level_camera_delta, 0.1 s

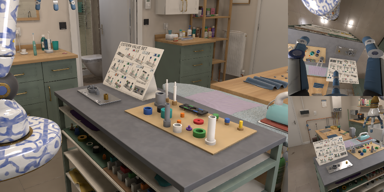R -357 14 1178, 0 100 0, -30 0 96, 142, tips 0 -82 147, 71 41 147, -71 41 147. Base. Camera 503, 0 32 95, 100 0 0

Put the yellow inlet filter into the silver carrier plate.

R501500501500500500500 B536487527
